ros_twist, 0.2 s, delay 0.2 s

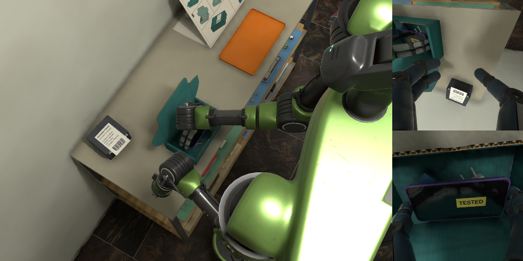R 455 -86 839, 5 11 -99, -1 99 11, 126, tips 0 -79 143, 12 80 143, -12 79 144. L 410 149 982, 27 -30 -91, 7 95 -30, 53, tips 0 35 145, 12 -35 146, -12 -34 147. Base. Camera 83 360 2325, 23 -28 -93, -84 -54 -5

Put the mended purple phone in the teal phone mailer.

right_twist: {linear: {x: 0.000, y: 0.000, z: 0.000}, angular: {x: 0.00, y: 0.00, z: 0.00}}
right_gripper: {position: 0.126}
right_thumb: {thumb_x: 0.000, thumb_y: 0.000, thumb_z: 0.000}
right_index: {index_x: 0.000, index_y: 0.000, index_z: 0.000}
right_middle: {middle_x: 0.000, middle_y: 0.000, middle_z: 0.000}
left_twist: {linear: {x: 0.000, y: 0.000, z: 0.000}, angular: {x: 0.00, y: 0.00, z: 0.00}}
left_gripper: {position: 0.053}
left_thumb: {thumb_x: 0.000, thumb_y: 0.000, thumb_z: 0.000}
left_index: {index_x: 0.000, index_y: 0.000, index_z: 0.000}
left_middle: {middle_x: 0.000, middle_y: 0.000, middle_z: 0.000}
cmd_vel: {linear: {x: 0.000, y: 0.000}, angular: {z: 0.00}}
